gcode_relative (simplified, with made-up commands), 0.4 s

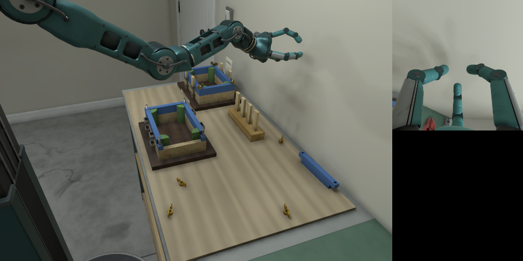R 826 103 381, 93 -35 -8, -16 -60 78, 43, tips 0 -30 153, 26 15 152, -26 15 153. Base. Camera 202 -697 709, 26 79 -56, 95 -32 -2

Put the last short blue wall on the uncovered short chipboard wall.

G91 G1 X3.2 Y-69.2 Z-13.1 A19.5 B3.3 C-14.6 S43.1
